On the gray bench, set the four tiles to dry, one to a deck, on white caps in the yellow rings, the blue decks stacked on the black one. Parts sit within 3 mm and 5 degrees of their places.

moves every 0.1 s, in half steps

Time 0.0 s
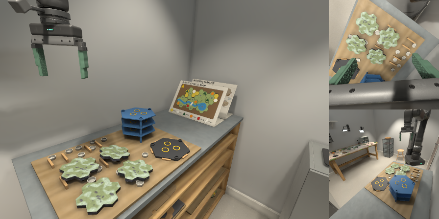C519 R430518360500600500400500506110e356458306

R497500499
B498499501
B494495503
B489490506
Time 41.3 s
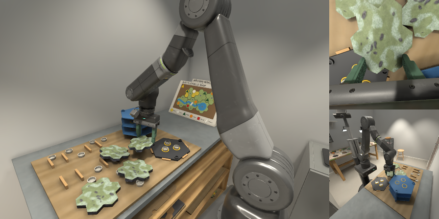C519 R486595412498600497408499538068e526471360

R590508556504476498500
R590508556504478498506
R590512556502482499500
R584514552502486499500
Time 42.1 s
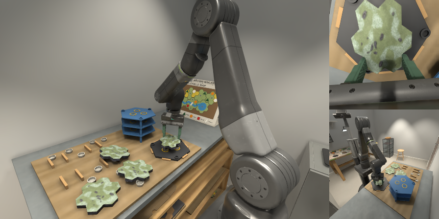C519 R514602430500600499402500519067e535473373

hold
hold
R499500498500500500506
hold
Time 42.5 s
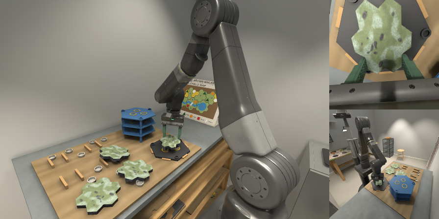C519 R514602430500600499402500519066e534473373

R498500496
hold
R498500496
hold
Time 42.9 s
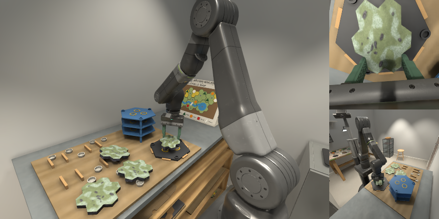C519 R514602430500600499402500519065e534473373

hold
hold
R502506499503500501506
R502516499
R501516497
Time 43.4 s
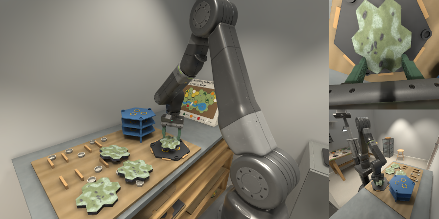C519 R514604430499600500402499519065e533474374

R501510497500500500536
R501504497
hold
hold
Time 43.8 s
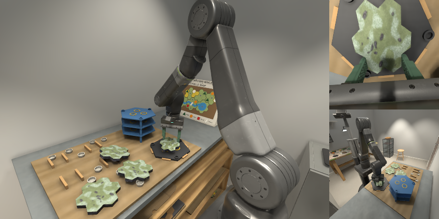C519 R514605430499600500402499519065e533474375

R502500499
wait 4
R501498497
hold
R501496497
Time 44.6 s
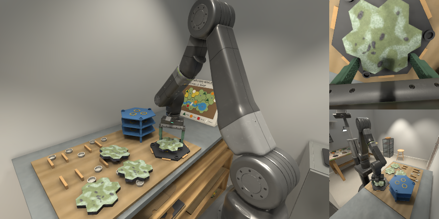C519 R514605430499600500402499519101e533474375

hold
hold
hold
R501480497
R499458498500500500460
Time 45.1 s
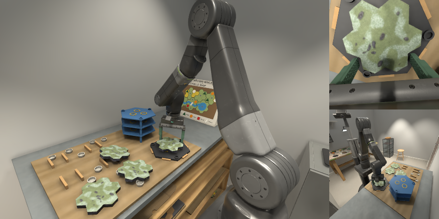C519 R514605430500600500402500519101e534474374

R496430502500500500460
R491408504500500500460
R479400506
R466404512500498500460
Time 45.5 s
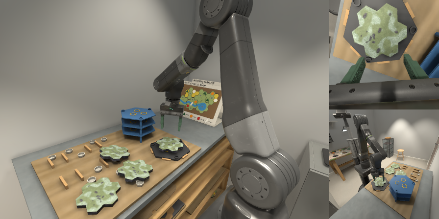C519 R511586431499600500402499519065e539468365

R447416519500498500468
R431432526
R416456532
R408474535
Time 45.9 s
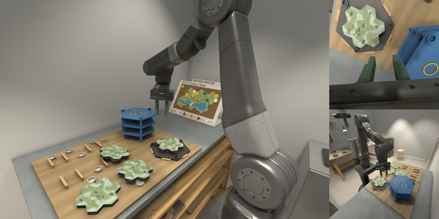C519 R497571436500600500402499519033e536469364

R405486537
R402490535500500500500
R402492535
R404492535
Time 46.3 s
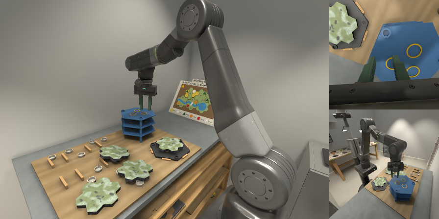C519 R478568444500600500402500519033e523477372

R405492537
R405492537
R405496537
R410500534
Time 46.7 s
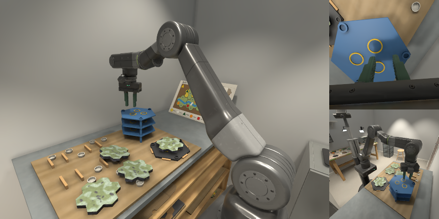C519 R457567452500600500402500519033e509491381

R436512524
R466518512
R489510505
R498502501
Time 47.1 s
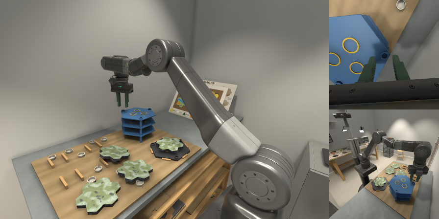C519 R445570457500600500402500519033e502500385

hold
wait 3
R503498501
hold
hold
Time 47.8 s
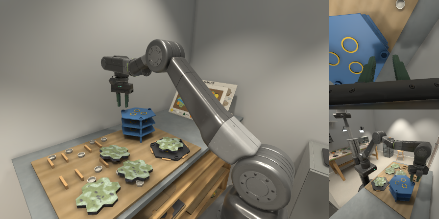C519 R445570458500600500402500519033e502500385

hold
R504514498
R504528498
R502530499
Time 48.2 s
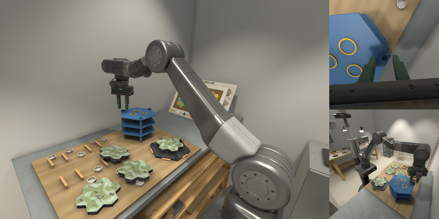C519 R445574458500600500402500519033e502501385

R501522497
R501512497
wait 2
R502498499500500500467
hold
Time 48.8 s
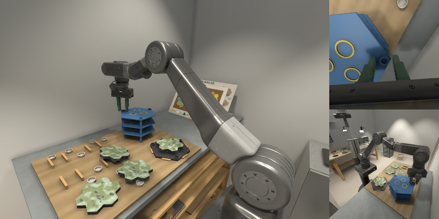C519 R445577458500600500402500519033e501501385

hold
hold
hold
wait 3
R502490499
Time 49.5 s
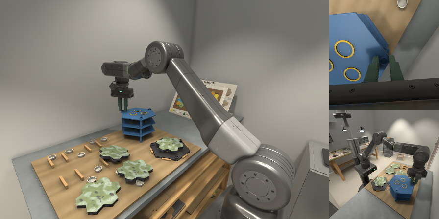C519 R445577458500600500402500519019e501501385

R503482497
R513468490
R525462481
R550466464
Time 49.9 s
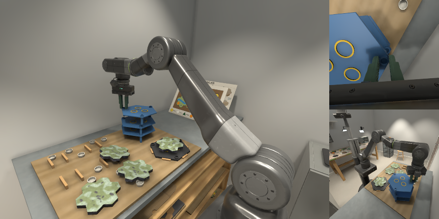C519 R447571456499600500402499519019e504497383

R574478448
R584484440
R585490439
R584492440
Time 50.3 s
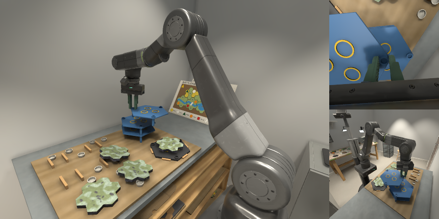C519 R464568444499600501402499519019e517481373

R584494440
R584504440
R580518442
R570542450500500500500
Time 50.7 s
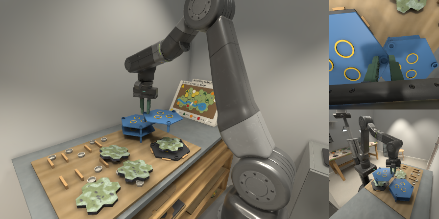C519 R481570431499600501402499518019e530470362

R557566460
R537582474
R522584485
R510566492
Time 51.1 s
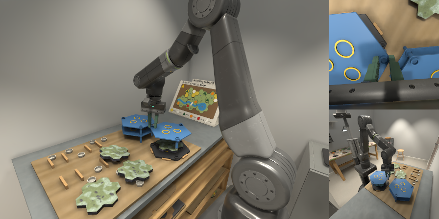C519 R490584425498600501402498518019e530471363

R505540496
R501518497
hold
hold
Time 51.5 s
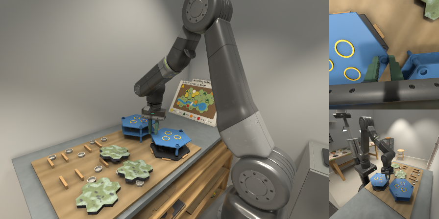C519 R490593424499600501402499518019e528472365

hold
R502508499
R502518499501500497500
R502520499
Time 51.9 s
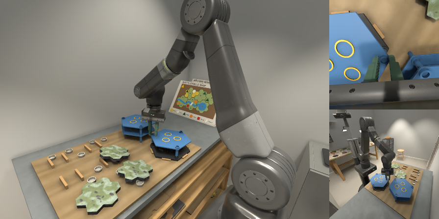C519 R490595424500600501402499518019e527473366

R501514497500500500514
R501506497500500500500
hold
hold
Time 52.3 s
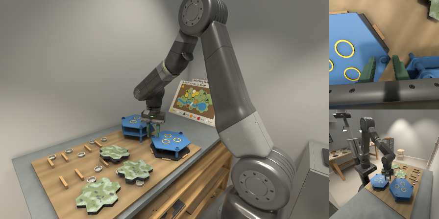C519 R490597424500600501402500518033e526474367

hold
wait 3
R499482498500500500507
R490466496
R458464482
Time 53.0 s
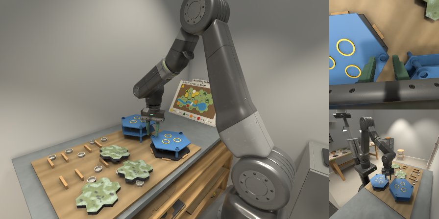C519 R489593424500600501402500518033e527473365

R425476470
R406492465
R403504464
R403510464
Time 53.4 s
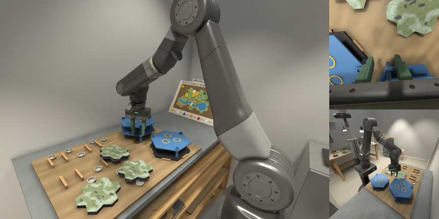C519 R470591417500600501402500518040e519475362

R403512464
R403512464
R403510464498500501500
R406510465
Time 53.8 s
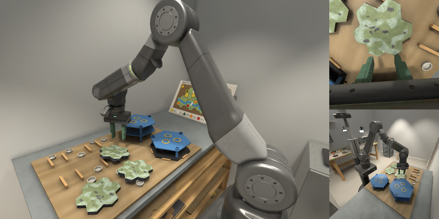C519 R449594410501600500402500518040e506482360

R406512465
R403512464
R403512464
R406514465
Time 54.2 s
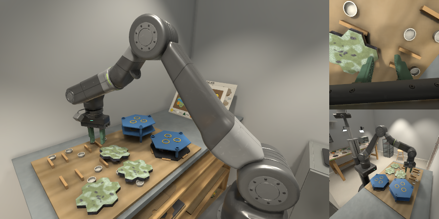C519 R427597402501600500402501518040e493492357

R414518468
R439522477
R469524487
R490516496
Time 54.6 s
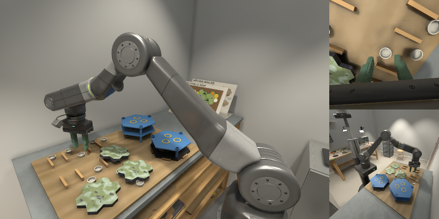C519 R413602397501600500402501518040e484501356

hold
hold
hold
hold
R503516501
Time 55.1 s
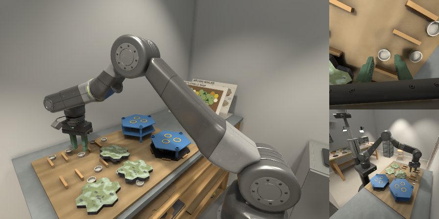C519 R412602397500600500402500518040e484502356

R502532499
R502536499
R502524499
R504512500
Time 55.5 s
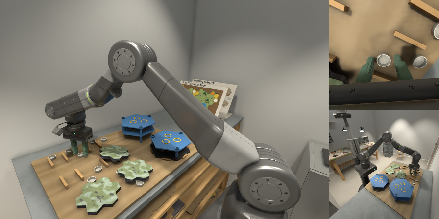C519 R412609397500600500402500518040e482505356

hold
hold
R502498499500500500485
hold
hold
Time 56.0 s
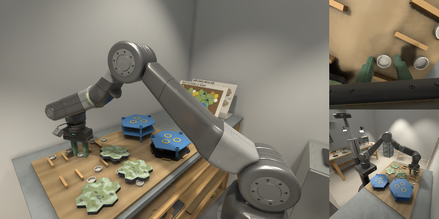C519 R412610397500600500402500518032e482505356

hold
hold
hold
R503498501498500501496
hold
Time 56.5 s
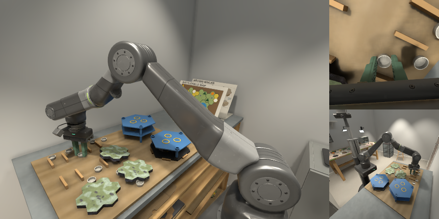C519 R412610397500600499402500519028e482505357

hold
hold
R504480498
R509458501
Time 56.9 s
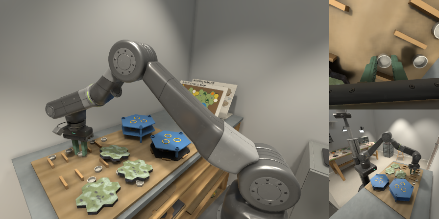C519 R412607397500600499402500518028e482504357

R533442506
R561438512
R585450517
R599468520
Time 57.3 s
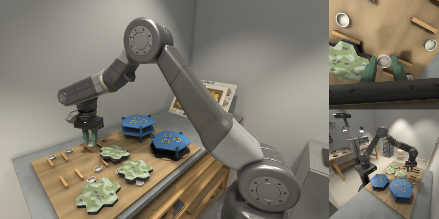C519 R426596400500600499402500518028e492493356

R605482520
R606488522
R605490520
R605490520
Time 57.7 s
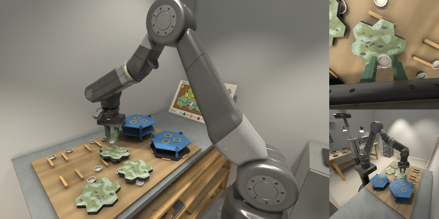C519 R449594404499600499402500518028e506481357

R605490520
R604492522
R603492521
R605490520
